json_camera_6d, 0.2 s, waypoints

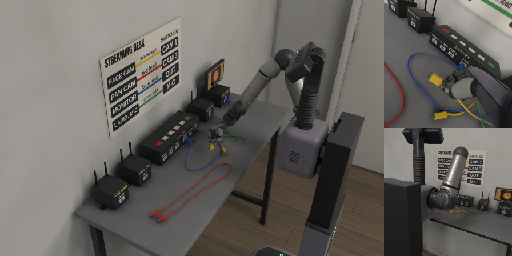R 109 72 1860, -5 97 22, -92 -14 37, 0, tips 18 42 102, 17 56 106, 4 34 54, -8 32 49. Base. Camera 1164, 0 -83 -56
{"arm": {"position": [0.109, 0.072, 1.860], "rotation": [-0.390, 0.187, -0.902, -0.919, -0.136, 0.369], "gripper": 0.000, "thumb": [0.018, 0.042, 0.102], "index": [0.017, 0.056, 0.106], "middle": [0.004, 0.034, 0.054], "ring": [-0.008, 0.032, 0.049]}, "base": [0.000, 0.000, 0.000]}

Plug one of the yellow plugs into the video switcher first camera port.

{"arm": {"position": [0.089, 0.078, 1.848], "rotation": [-0.604, 0.131, -0.786, -0.796, -0.128, 0.591], "gripper": 0.000, "thumb": [0.019, 0.047, 0.100], "index": [0.017, 0.051, 0.105], "middle": [0.004, 0.033, 0.054], "ring": [-0.008, 0.032, 0.049]}, "base": [0.000, 0.000, 0.000]}
